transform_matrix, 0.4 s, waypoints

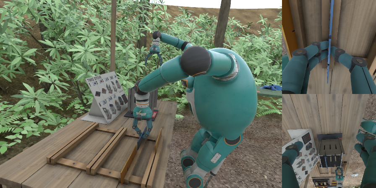R 383 -376 342, 4 20 -98, -99 17 0, 110, tips 0 -64 146, 12 64 147, -12 63 147. L 402 304 48, -8 2 -100, 98 -17 -8, 0, tips 0 8 144, 12 -6 146, -12 -6 146. Base. Camera 374 1049 448, 6 -96 -25, -99 -8 6
right matrix: -0.163 -0.986 0.037 0.383 -0.965 0.167 0.203 -0.376 -0.207 -0.002 -0.978 0.342; gripper: 0.110; thumb: 0.000 -0.064 0.146; index: 0.012 0.064 0.147; middle: -0.012 0.063 0.147
left matrix: 0.174 0.982 -0.079 0.402 0.985 -0.173 0.019 0.304 0.005 -0.081 -0.997 0.048; gripper: 0.000; thumb: 0.000 0.008 0.144; index: 0.012 -0.006 0.146; middle: -0.012 -0.006 0.146
base: 0.000 0.000 0.000

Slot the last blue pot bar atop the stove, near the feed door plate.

left matrix: 0.174 0.982 -0.077 0.403 0.985 -0.173 0.019 0.303 0.005 -0.079 -0.997 0.066; thumb: 0.000 -0.014 0.131; index: 0.012 0.012 0.136; middle: -0.012 0.014 0.136
